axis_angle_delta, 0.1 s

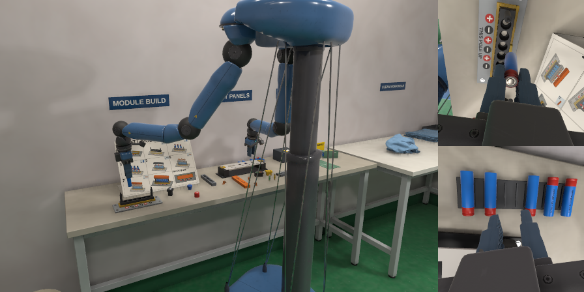R 439 -434 82, 22 -24 -95, -7 -97 23, 25. L 556 432 156, 4 -10 -99, 91 -41 7, 17. Base. Camera -651 1223 645, 62 -75 -25, -77 -63 -1

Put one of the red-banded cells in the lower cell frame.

right position: -0.3 -5.6 -1.1; rotation: 0.63 0.45 -0.63 16.3
left position: 0.4 2.5 -0.4; rotation: 0.90 0.39 0.17 5.5; gripper: 1.4
base: 0.0 0.0 0.0
